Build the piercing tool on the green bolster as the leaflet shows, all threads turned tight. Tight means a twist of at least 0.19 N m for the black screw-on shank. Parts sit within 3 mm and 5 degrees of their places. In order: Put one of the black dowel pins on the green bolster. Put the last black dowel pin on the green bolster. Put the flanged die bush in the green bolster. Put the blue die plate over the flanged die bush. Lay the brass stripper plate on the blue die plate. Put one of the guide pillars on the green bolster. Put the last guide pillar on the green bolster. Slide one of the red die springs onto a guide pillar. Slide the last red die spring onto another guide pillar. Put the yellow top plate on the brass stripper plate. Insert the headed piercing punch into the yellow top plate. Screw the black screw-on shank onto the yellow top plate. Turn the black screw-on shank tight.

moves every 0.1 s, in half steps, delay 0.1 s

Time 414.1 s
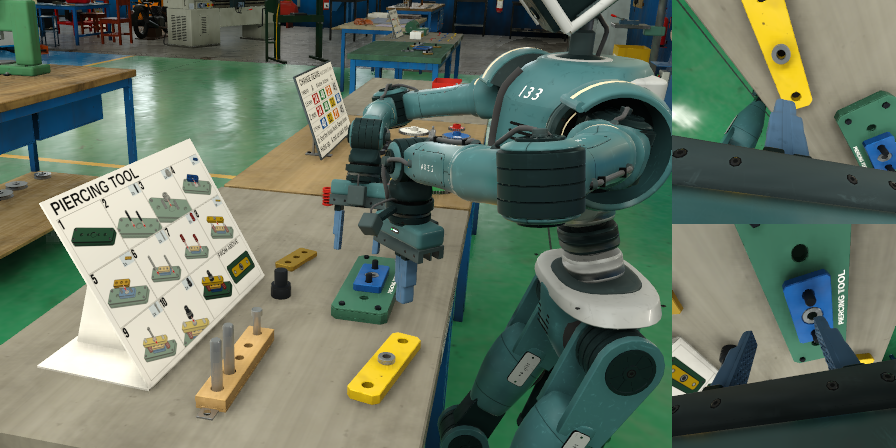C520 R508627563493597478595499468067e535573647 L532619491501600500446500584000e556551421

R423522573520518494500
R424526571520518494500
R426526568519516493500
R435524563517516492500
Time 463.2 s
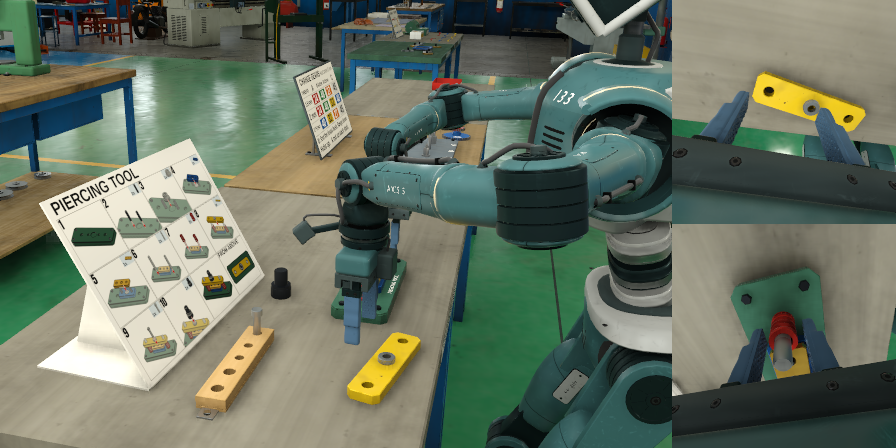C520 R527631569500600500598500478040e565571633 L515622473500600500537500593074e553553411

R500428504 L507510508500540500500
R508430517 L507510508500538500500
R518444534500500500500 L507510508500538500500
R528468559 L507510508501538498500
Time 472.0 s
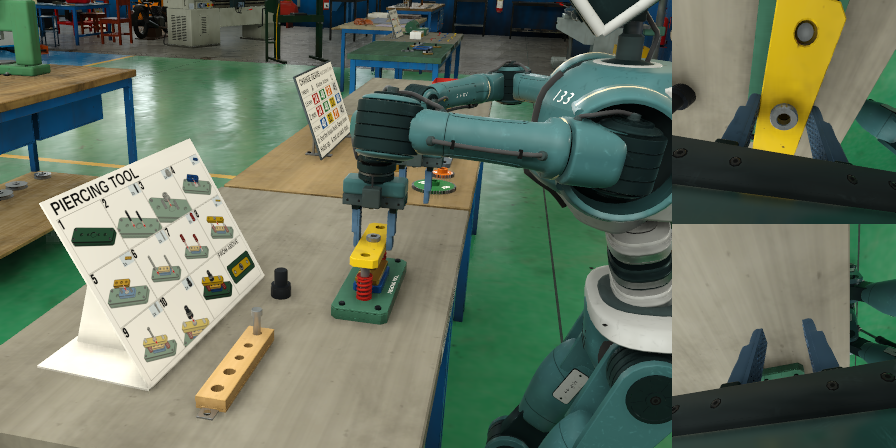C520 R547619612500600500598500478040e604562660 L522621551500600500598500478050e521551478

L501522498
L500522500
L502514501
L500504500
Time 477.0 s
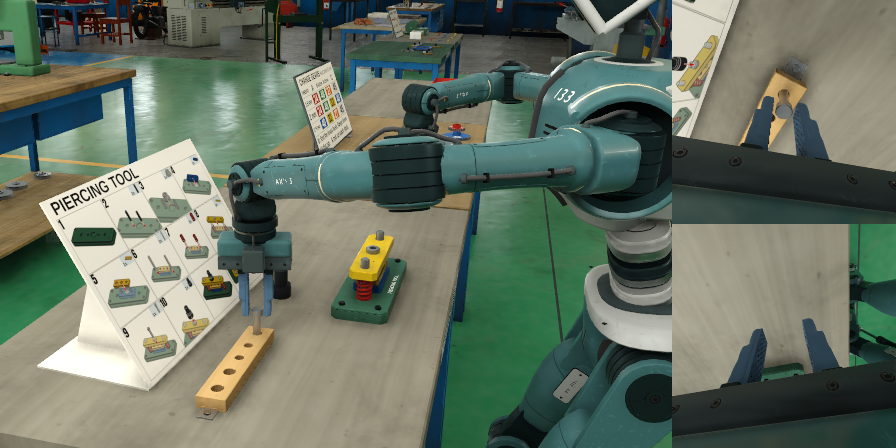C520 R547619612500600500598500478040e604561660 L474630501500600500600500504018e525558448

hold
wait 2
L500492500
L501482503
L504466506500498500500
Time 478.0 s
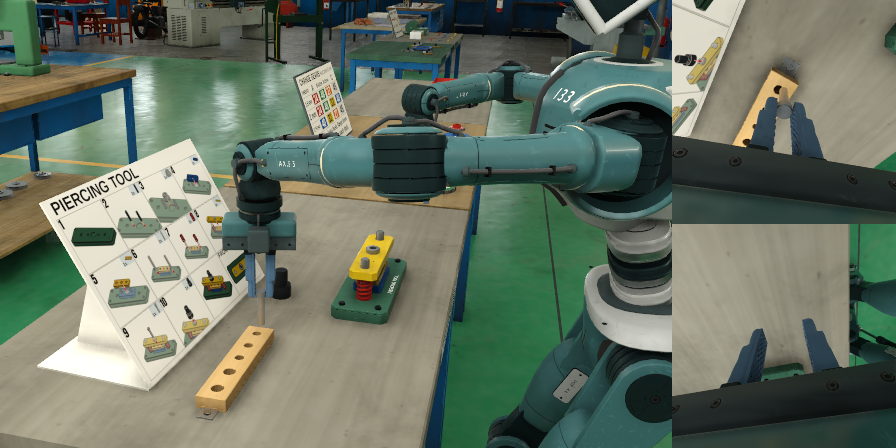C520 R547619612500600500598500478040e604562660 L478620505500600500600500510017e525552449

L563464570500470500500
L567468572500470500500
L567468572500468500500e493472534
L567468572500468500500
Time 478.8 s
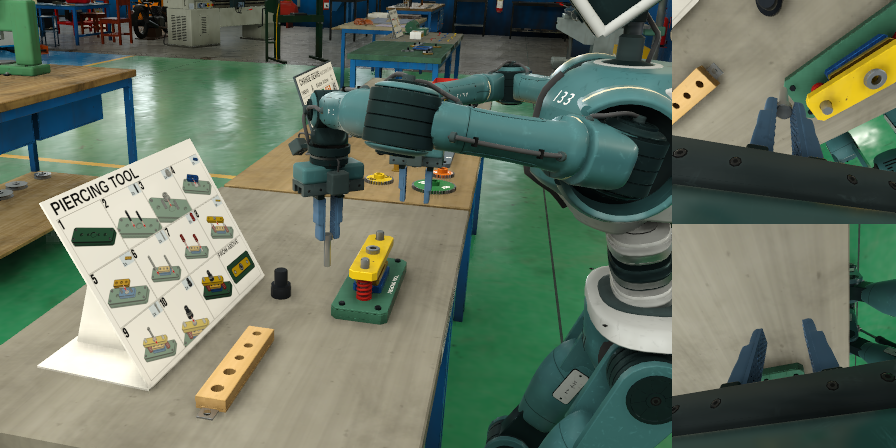C520 R547619612500600500598500478040e604562660 L505607533500600499586501551017e523542463

L568482572500468500500e498478563
L564490568500470500500e501478562
L555498558501474498500
L537506539501482498500
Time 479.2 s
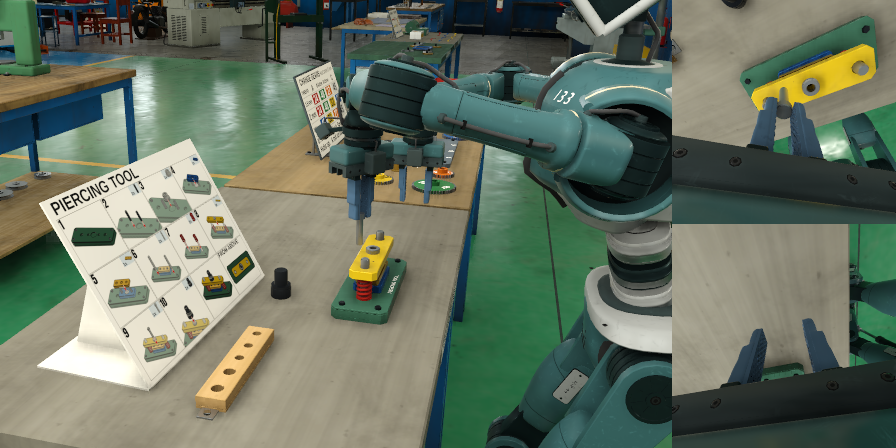C520 R547619612500600500598500478040e604562660 L520604548500600498571501570017e523539475

L521506522503490499500
L508506510
hold
hold
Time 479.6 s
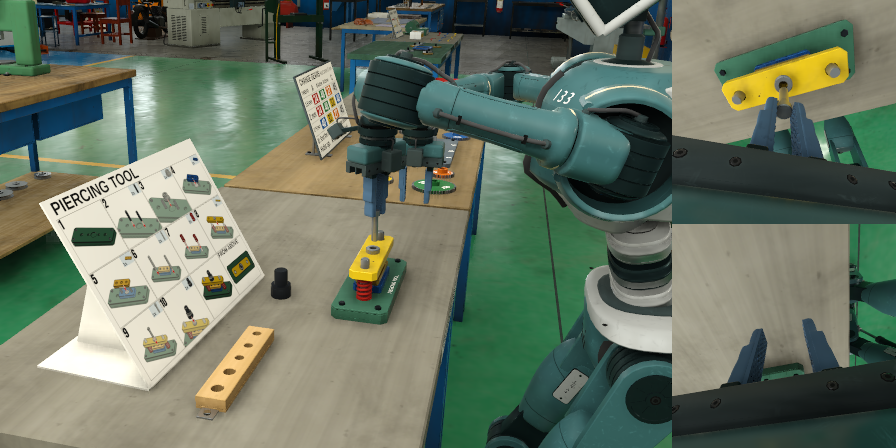C520 R547619612500600500598500478040e604562660 L523605552501600499568500573017e523539478

hold
hold
L499504497
L497508497
L497512497
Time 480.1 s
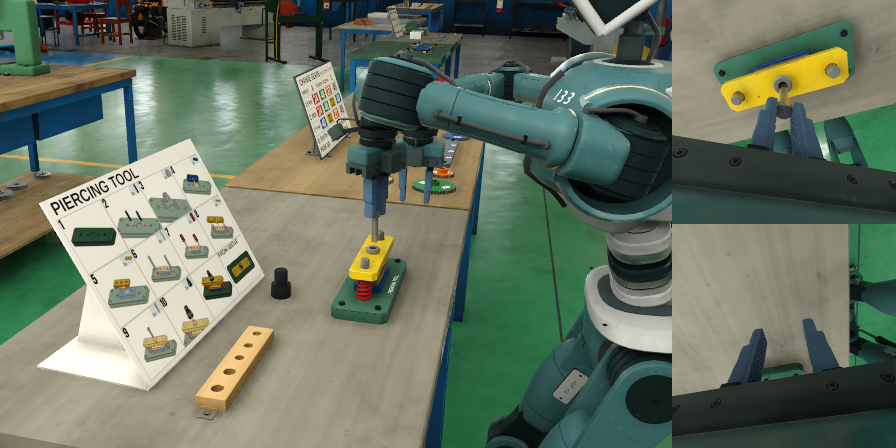C520 R547619612500600500598500478040e604562660 L523606551501600499568500573017e523540477

L497514497
L499516497
L500514500
L502512501
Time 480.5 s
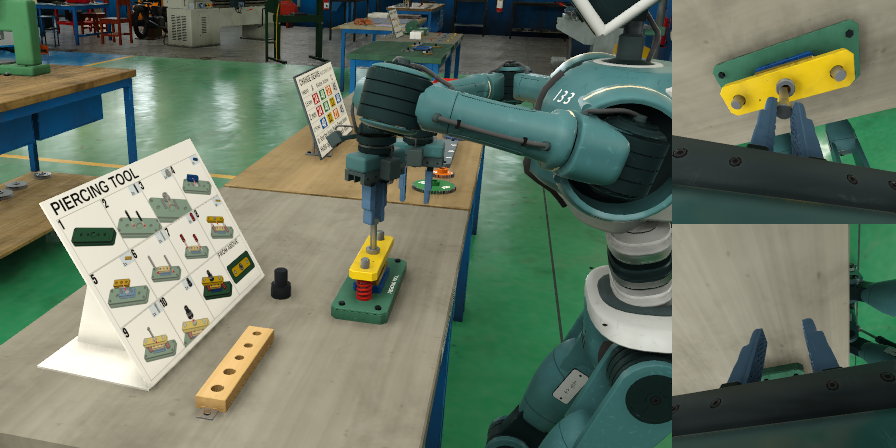C520 R547619612500600500598500478040e604562660 L522609551501600499568500573017e522541477

L502516501
hold
L500516500
hold
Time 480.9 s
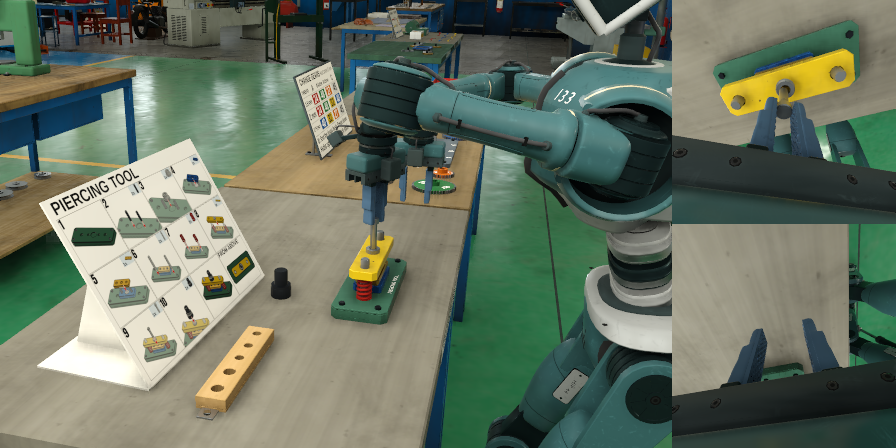C520 R547619612500600500598500478040e604562660 L522609551500600499568500573017e522541477

hold
L501510498
L501504498
L500494500
L500482500
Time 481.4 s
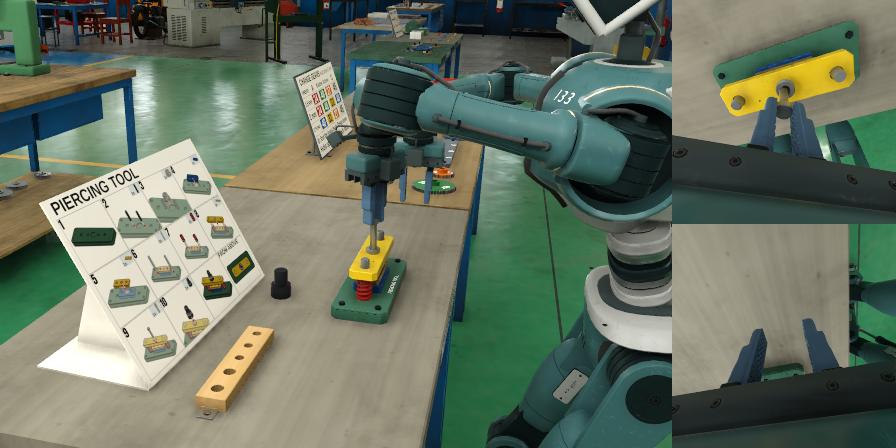C520 R547619612500600500598500478040e604562660 L522609551501600500568500573017e522541477

L502478501
L502484501501500498500
L500492500
hold
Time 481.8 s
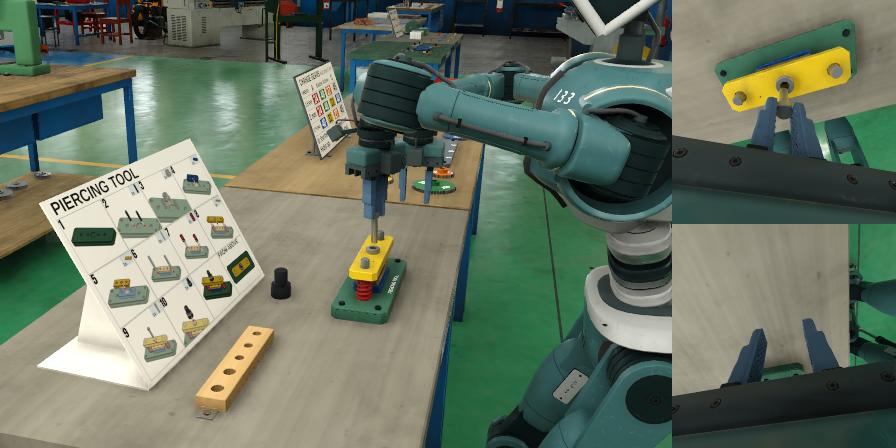C520 R547619612500600500598500478040e604562660 L522605551502600500568499573017e523540477

hold
hold
L502504501503500503500
L501508503504500506500
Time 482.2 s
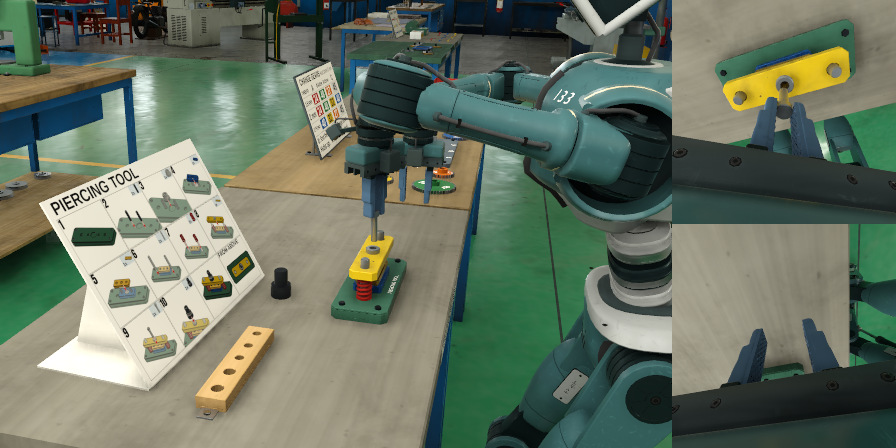C520 R547619612500600500598500478040e604562660 L522606551501600500568499573017e523540476

L501514503504500506500
L502516501504500506500e500500496
L500516500e501498498
L500514500
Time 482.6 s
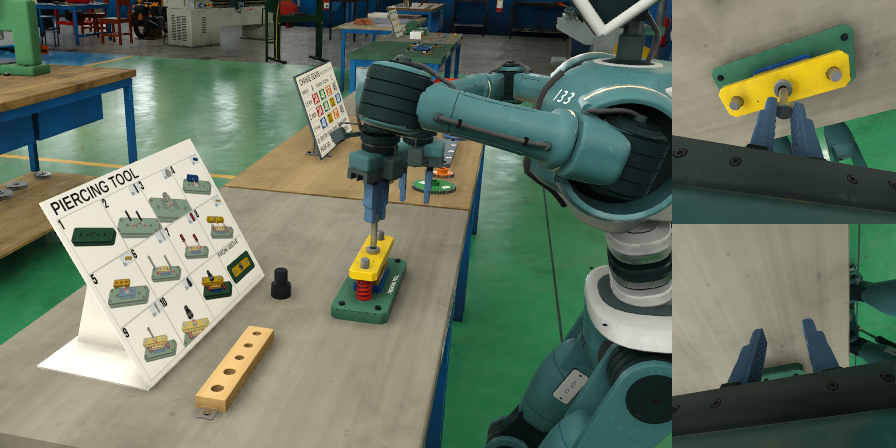C520 R547619612500600500598500478040e604562660 L523609551497600503568500573017e523540476

L500514500
L500512500
hold
hold
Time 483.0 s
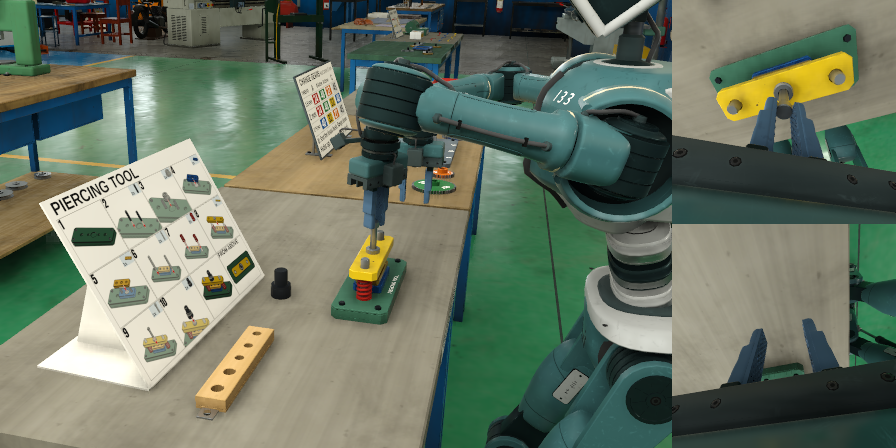C520 R547619612500600500598500478040e604562660 L522611551497600503568500573017e522541476

hold
L502510501
L502522501
L501534503
L502540505
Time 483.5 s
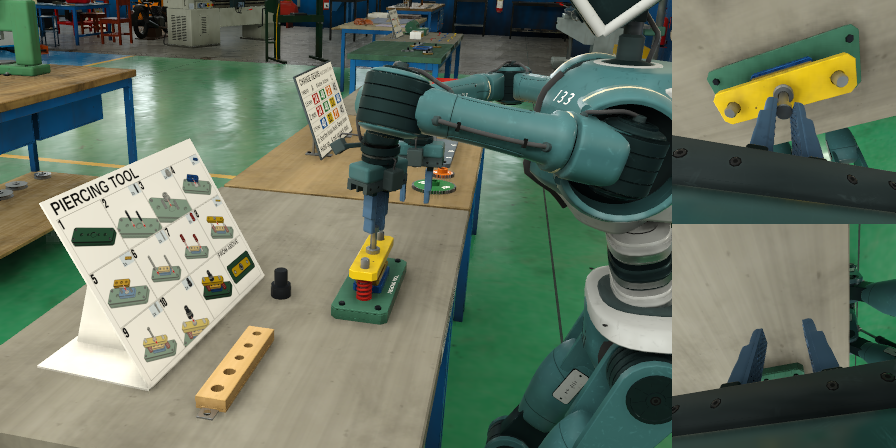C520 R547619612500600500598500478040e604562660 L522615551497600503568500573017e522543477

L502536505
L503528503
L501518503
L501512503
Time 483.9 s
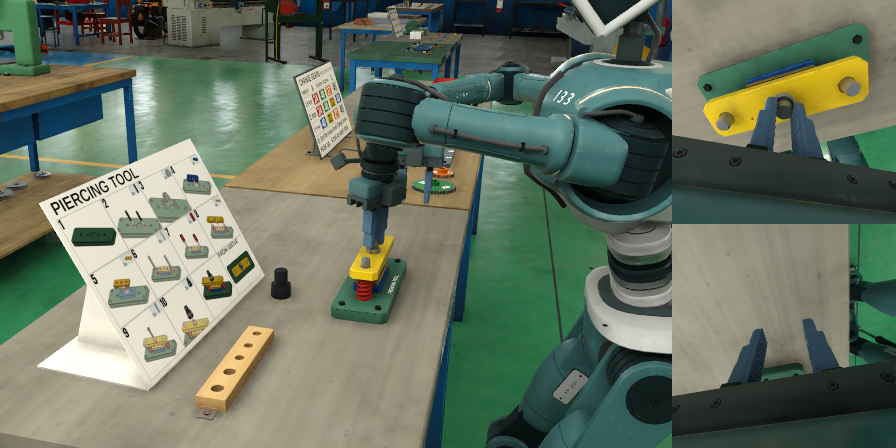C520 R547619612500600500598500478040e604562660 L523621552497600503568500573017e521547478

hold
hold
L501502503
L502500501502500501513
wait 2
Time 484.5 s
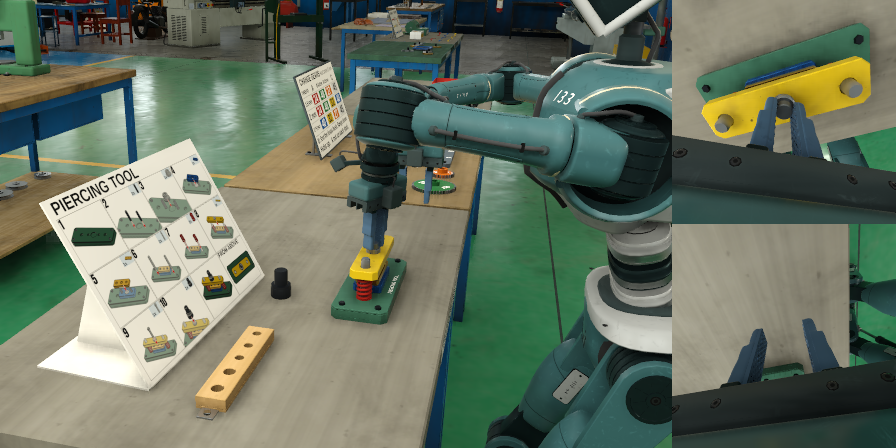C520 R547619612500600500598500478040e604562660 L523621552497600503568500573024e521547478

hold
hold
hold
L500496500
L497486501
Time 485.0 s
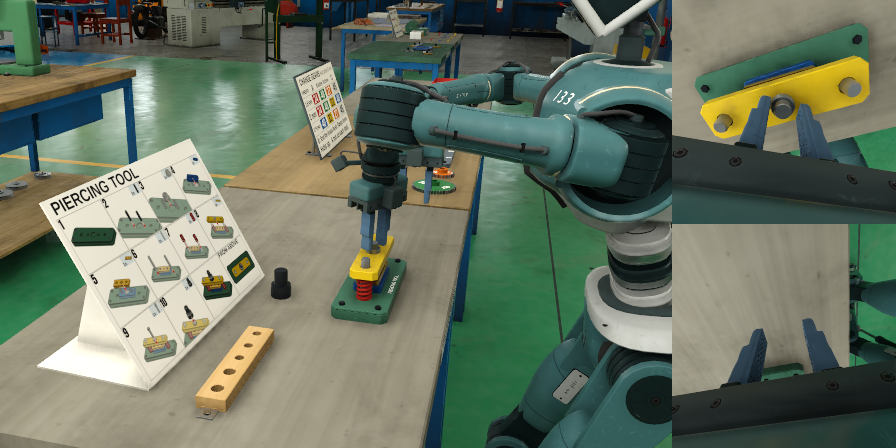C520 R547619612500600500598500478040e604562660 L523621552497600503568500573030e521547478

L489474500498500499505
L469468495e502482495
L447470491499500497512e502484490
L422486487
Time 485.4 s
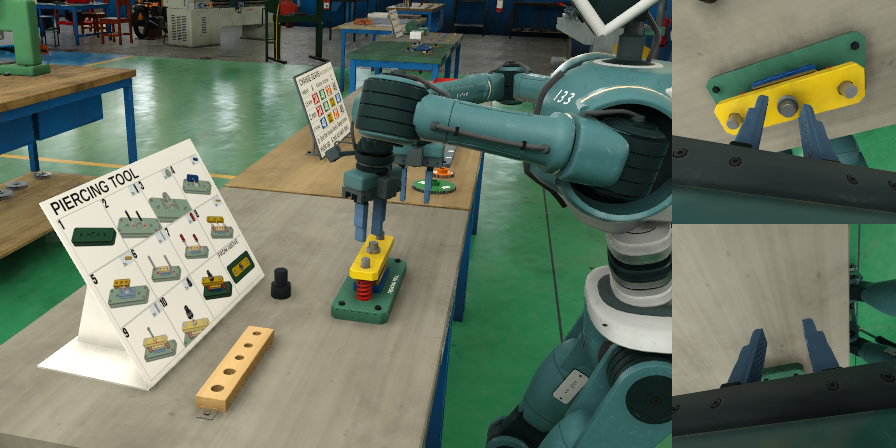C520 R547619612500600500598500478040e604562660 L517615551497600503568500573043e522544477

L406508484499500497508
L398528483496500498500
L398538483496500498507
L404544485
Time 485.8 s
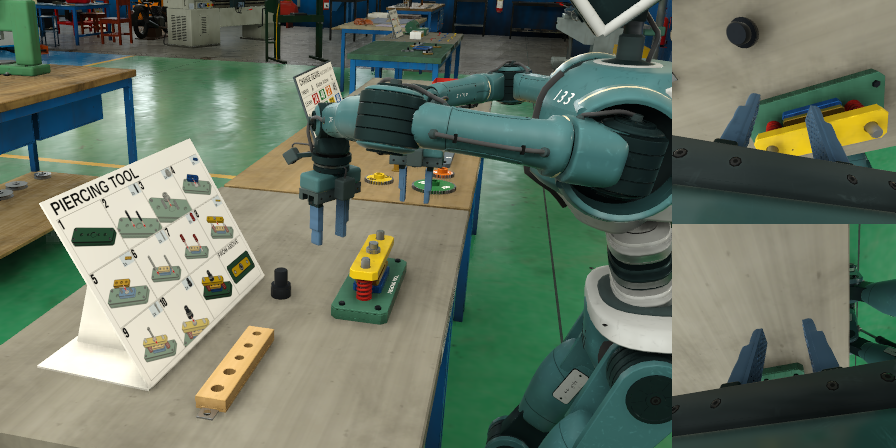C520 R547619612500600500598500478040e604562660 L497619548499600501568499573058e521550478

L410548486498500499504
L426554489e501538536
L449556492
L475546497499500502500
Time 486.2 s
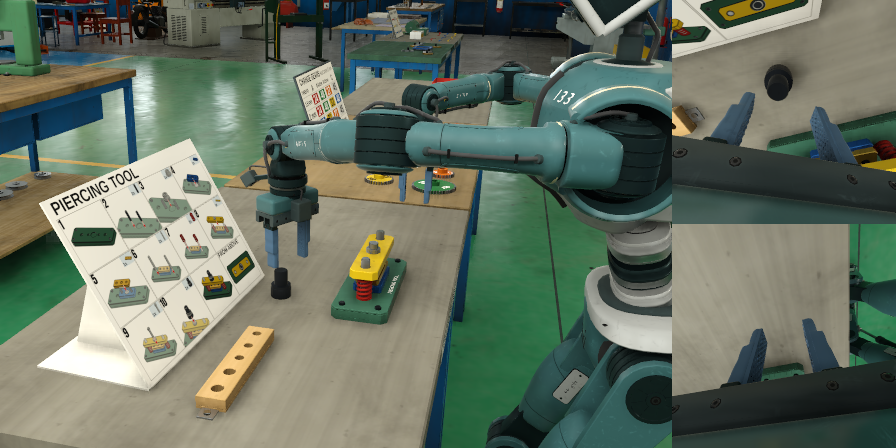C520 R547619612500600500598500478040e604562660 L481629546500600501568499573062e521558484

L491532500
L499516502
hold
L500500500
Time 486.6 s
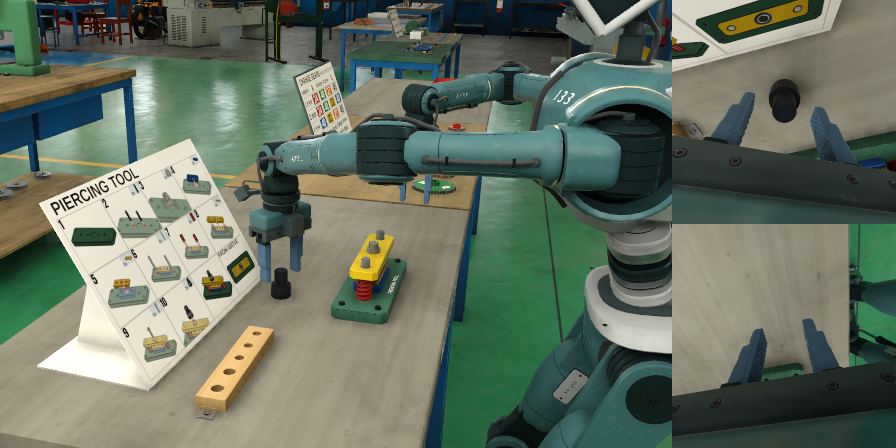C520 R547619612500600500598500478040e604562660 L480634546500600500568500573062e521561486

hold
L500500500500500500496
L500510500
L500522500499500497492
L500534500
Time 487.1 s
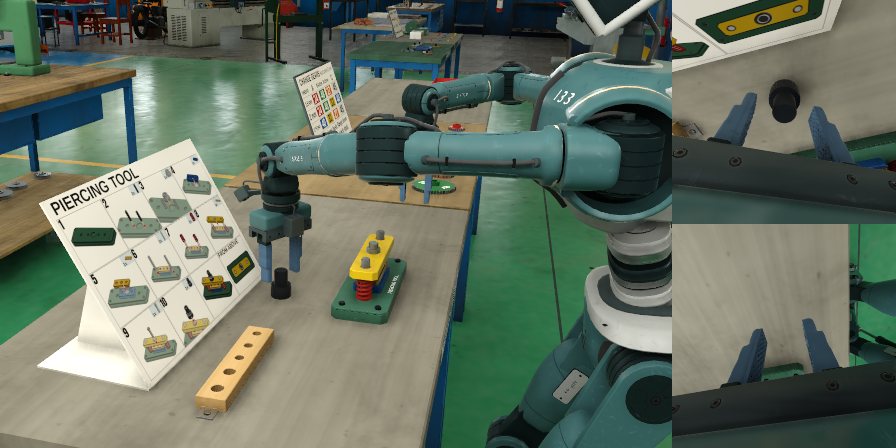C520 R547619612500600500598500478040e604562660 L480635546500600500568500573054e522562486

L501536503500500500500
L502530501
L500518500
L498508499
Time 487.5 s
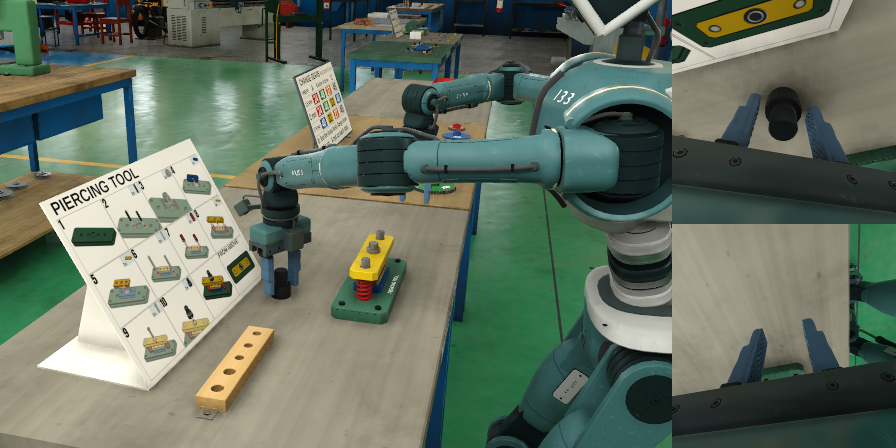C520 R547619612500600500598500478040e604562660 L480641546500600500568500573051e522566488

L500504500500500500497
hold
L500500500500500500460
L500500500500500500460
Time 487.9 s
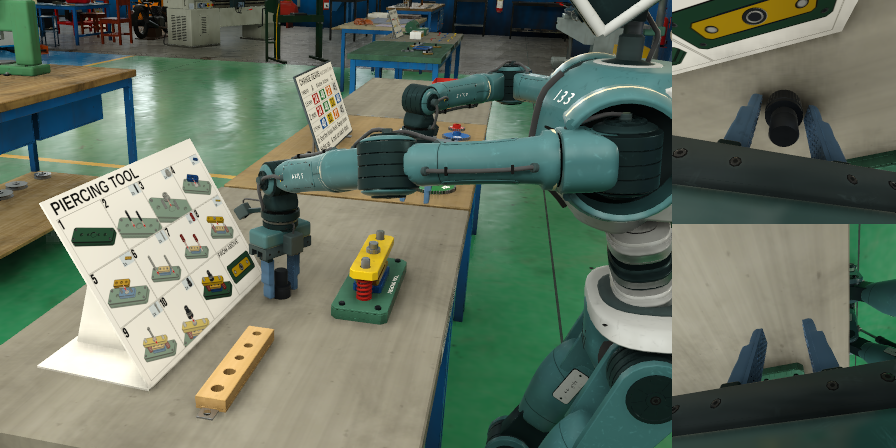C520 R547619612500600500598500478040e604562660 L480642546500600500568500573043e522566488

L500500500500500500462
hold
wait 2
L502490501
L506476501500498500500
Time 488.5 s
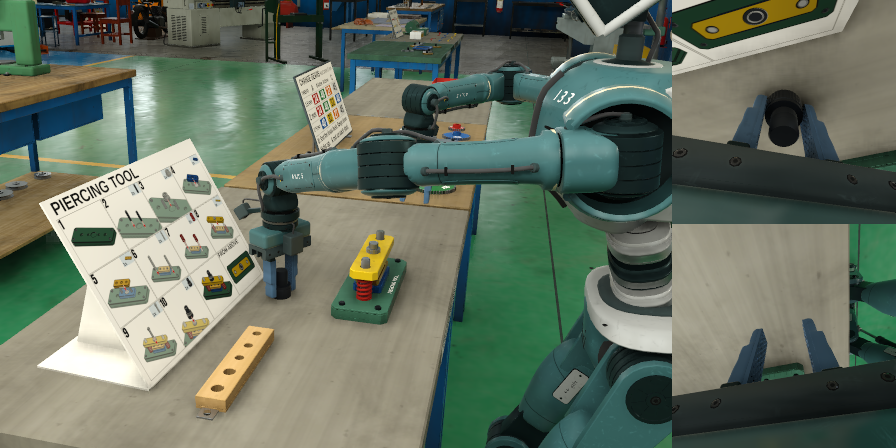C520 R547619612500600500598500478040e604562660 L480642546501600500568500573038e522566488

L521454503500492500500e494460484
L541438507500484500500
L561428510500478500500
L578428511500472500500
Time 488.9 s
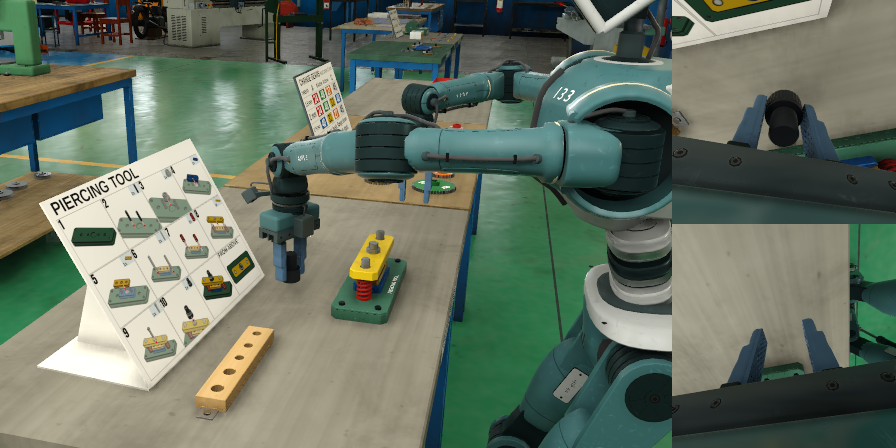C520 R547619612500600500598500478040e604561660 L488631547500600500560500580038e521557482

L586428513500468500500
L589430512500468500500e504446477
L593436513500468500500e506446492
L593446513500468500500e507454494
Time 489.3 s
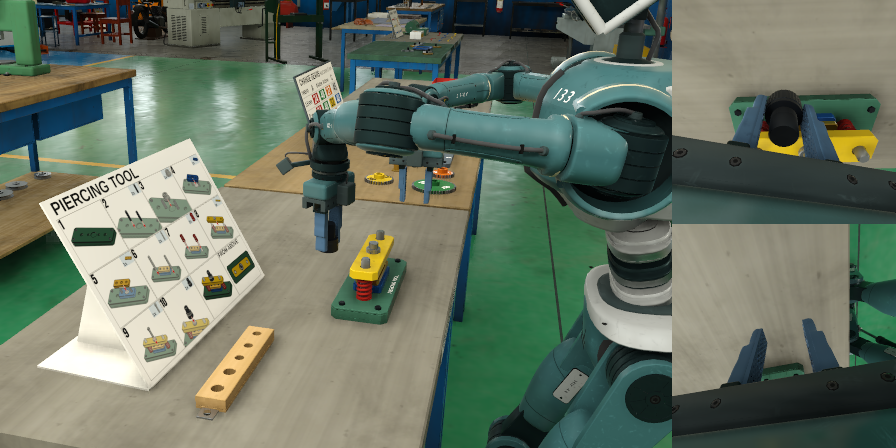C520 R547619612500600500598500478040e604562660 L506617549499600500541500591038e521546477

L586468513501470498500e505470502
L572492510501474498500e504484506
L548508506499482497500
L524512504500490500500
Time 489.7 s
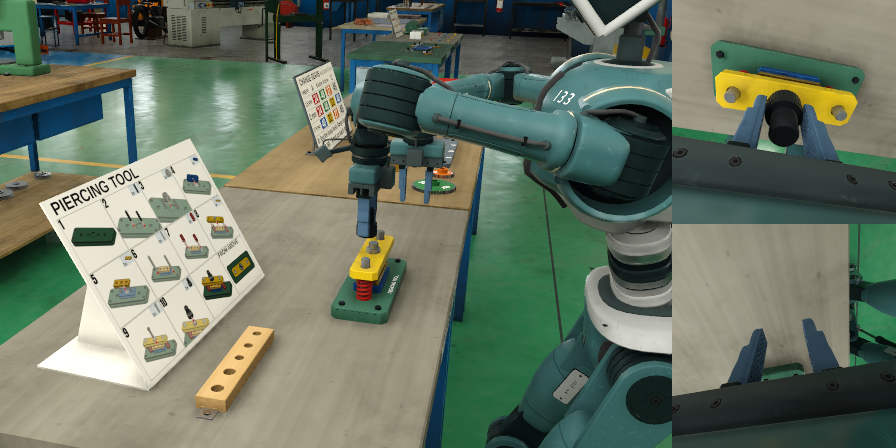C520 R547619612500600500598500478040e604562660 L522614551500600500523500597038e522542478

L510510502
L502504501500500500500
hold
L500498500
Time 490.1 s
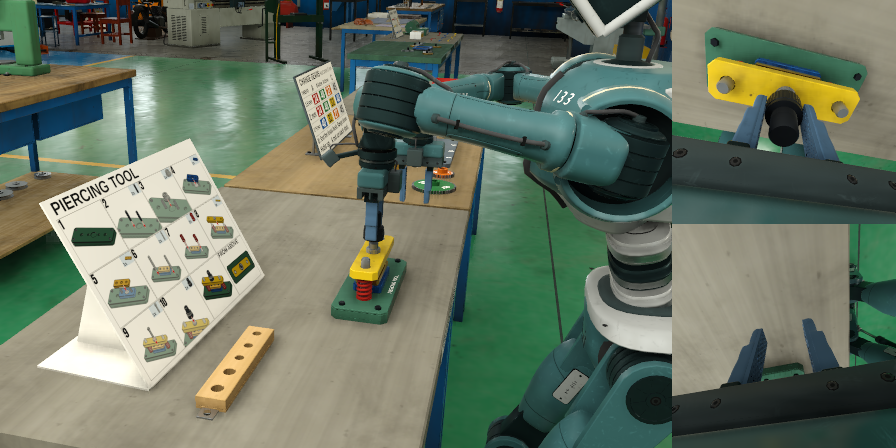C520 R547619612500600500598500478040e604562660 L522615551500600500522500598038e522542479

hold
L500502500
L499506502
L501512503
L501514503
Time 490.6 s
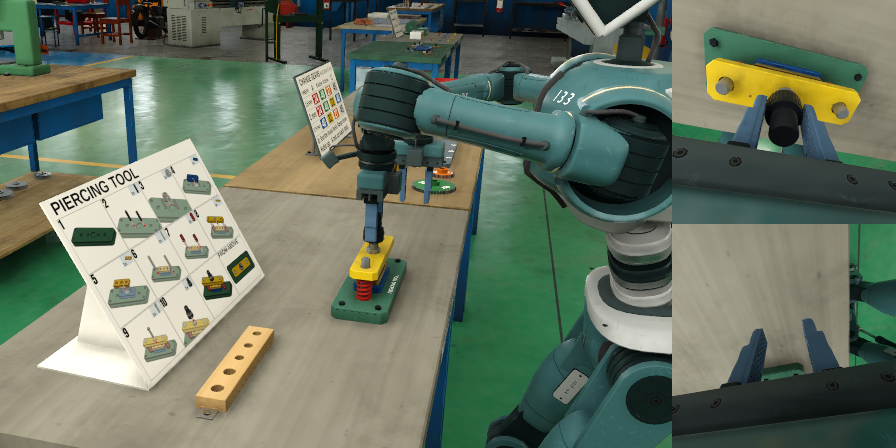C520 R547619612500600500598500478040e604562660 L522617551500600500522500597038e522543479

L502514501
L502514501
L502512501
L500510500
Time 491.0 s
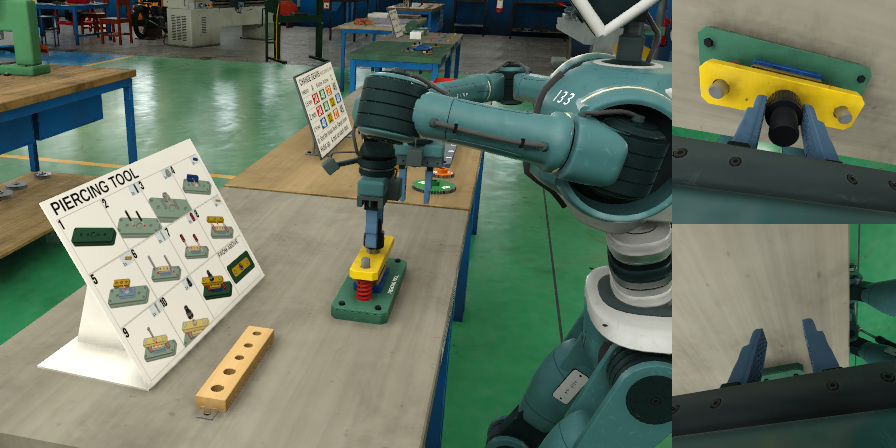C520 R547619612500600500598500478040e604562660 L523620552500600500522500597038e522545480

L500508500
L500506500
hold
hold
L500504500500542500500
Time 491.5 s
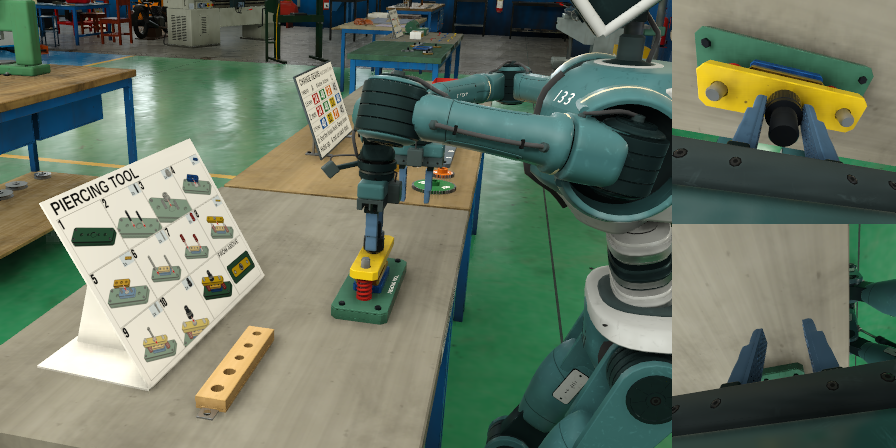C520 R547619612500600500598500478040e604562660 L523620552500600500522500597038e522545480

L500504500500586500500e499504497
L500504500500608500500
L500504500500610500500
L500504500500610500500e498512499
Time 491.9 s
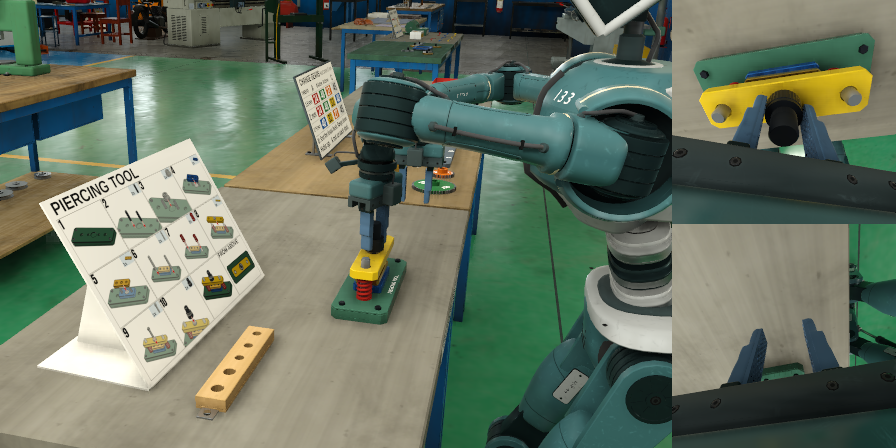C520 R547619612500600500598500478040e604562660 L523620552500600500571500570038e521547479

L500504500500610500500
L500504500500610500500
L501504498500610500500e499508497
L501504498501610498500
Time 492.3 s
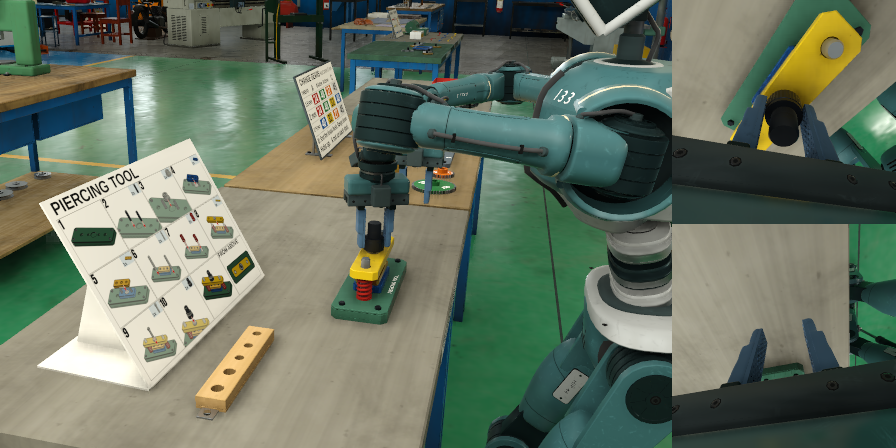C520 R547619612500600500598500478040e604562660 L523621552500600500600500500038e521549479

L501504498499610497500
L501504498498610499500e499508497
L499504497498610499500
R500500500 L499504497498610499500e499508502
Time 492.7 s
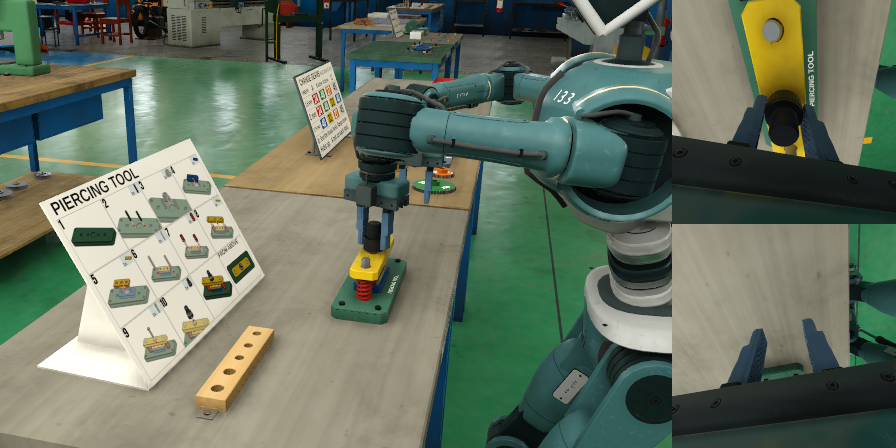C520 R547619612500600500598500478040e604562660 L523621552500600500571501430038e521550478

L499506497498612499500
L498506499498610499500e500502500
L498506499498610499500
L498506499498610499500
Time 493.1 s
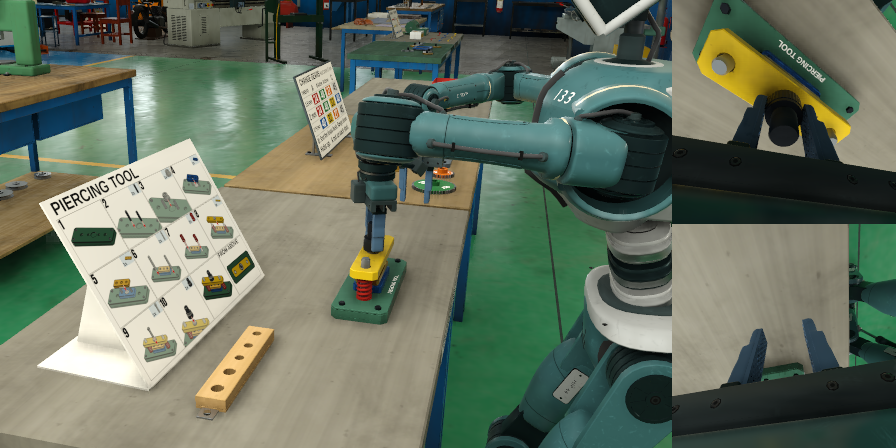C520 R547619612500600500598500478040e604562660 L523621552500600501502501400038e521551478

L498506499498610499500
L498506499498610499500e500502500
L498506499498610499500
L498506499500610500500
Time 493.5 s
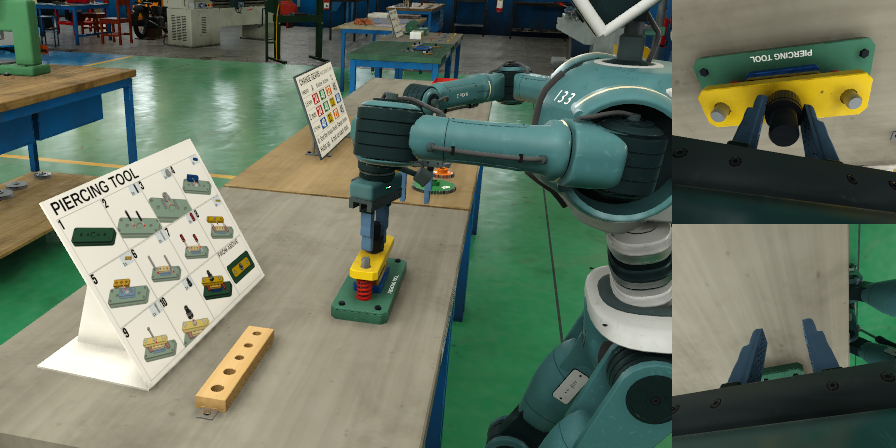C520 R547619612500600500598500478040e604562660 L523621552500600500431500428038e521552478

L498506499500602500500
L498506499500568500500
hold
hold
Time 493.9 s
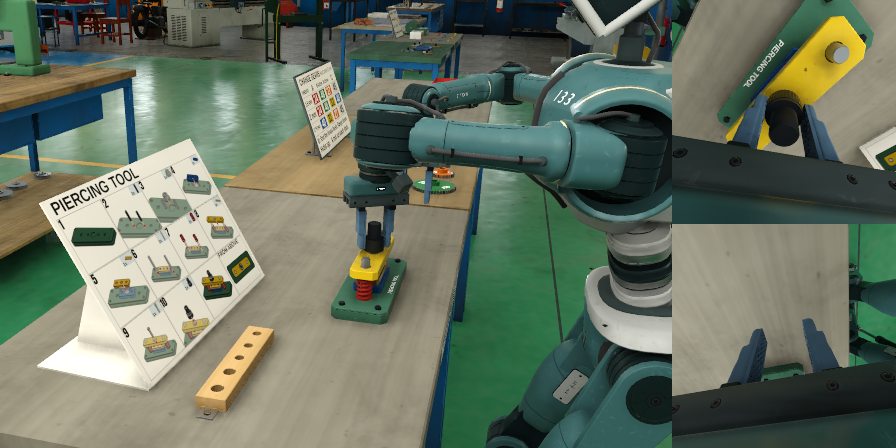C520 R547619612500600500598500478040e604562660 L523621552500600500403500477038e521554478

hold
L498506499500500500513
hold
hold
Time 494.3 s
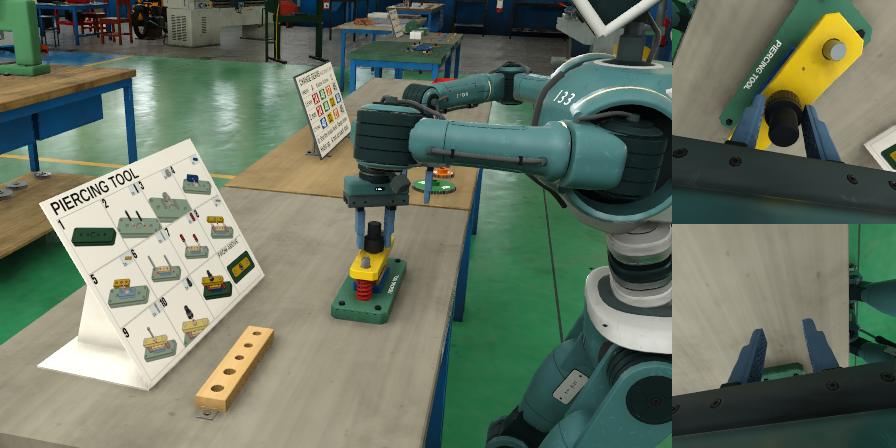C520 R547619612500600500598500478040e604562660 L523621552500600500402500478049e521554478

hold
L500500500500476500500e500494504
L500500500500434500500
L500500500500400500500e501488503
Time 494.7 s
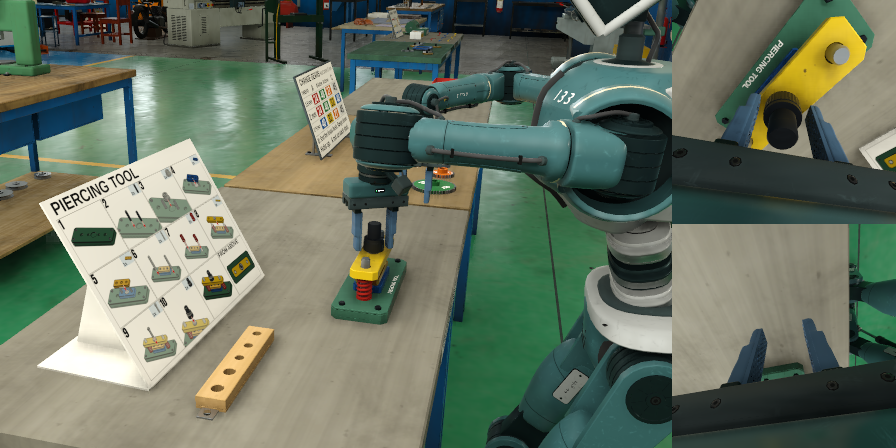C520 R547619612500600500598500478040e604561660 L522622552500600500413500450051e521553478

L502500501500388500500
L502498501499388502500
L500498500500386500500
L500500500500386500500e500496500
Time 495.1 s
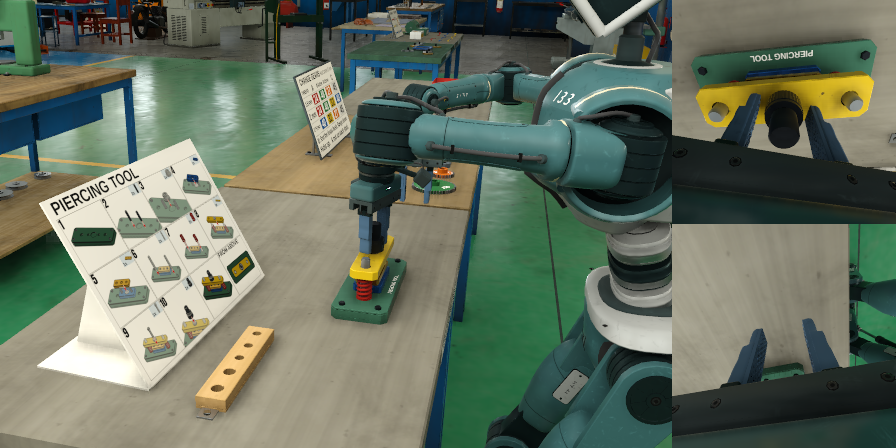C520 R547619612500600500598500478040e604562660 L523621552500600500467500406051e521552478

L498500499500386500500
L500498500499388502500e501488503
L500500500500386500500
L502498501500386500500e501490503
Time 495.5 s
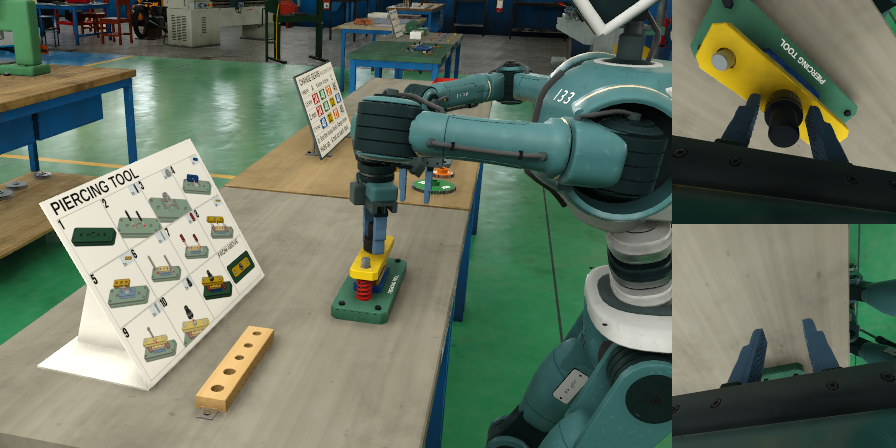C520 R547619612500600500598500478040e604562660 L523621552500600500545500411051e521551478

L500500500500386500500
L500500500500386500500
L500500500500386500500e501492503
L500500500500386500500
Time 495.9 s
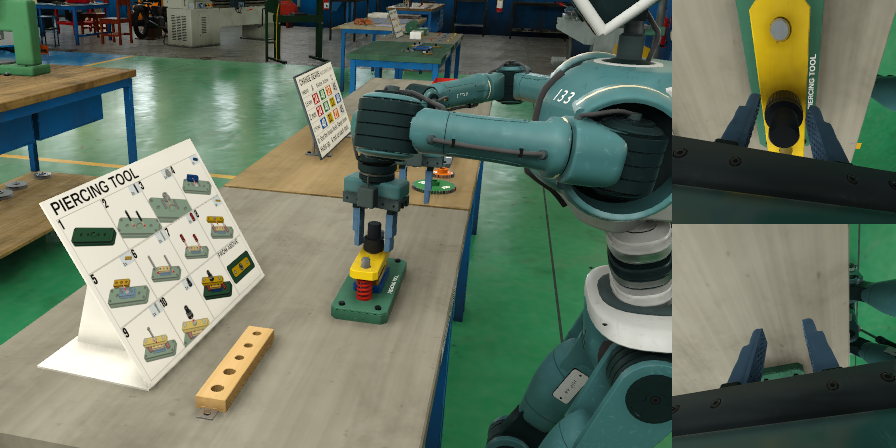C520 R547619612500600500598500478040e604562660 L523621552500600500598500481051e521550478

L500498500500386500500e502486505
L500500500500388500500
L500500500500388500500
L500500500500386500500e502488505
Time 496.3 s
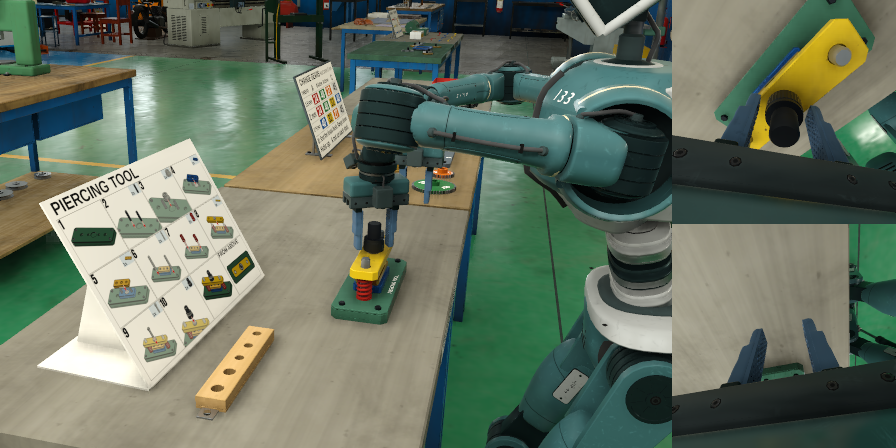C520 R547619612500600500598500478040e604562660 L523621552500600500581500558051e521548479

L500498500500386500500
L499498502500386500500
L500500500500386500500
L500500500500388500500e503484503
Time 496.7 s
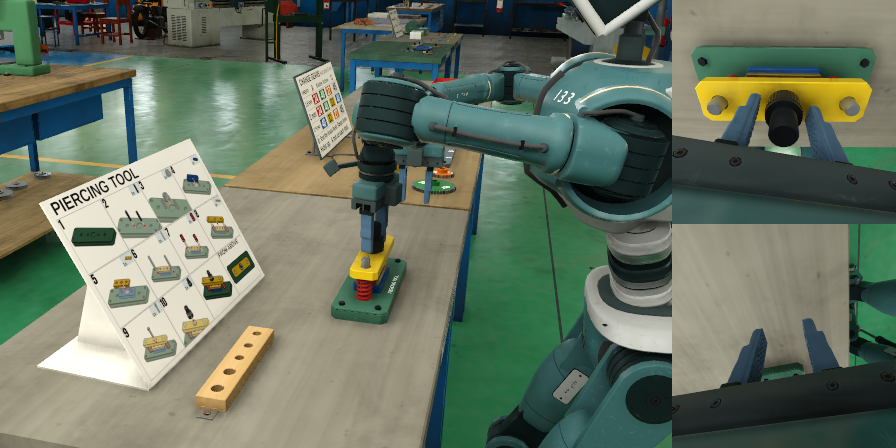C520 R547619612500600500598500478040e604562660 L523621552500600500523500597051e522546479

L500500500500388500500
L500498500500386500500
L500500500500386500500e503488508
L500500500500386500500
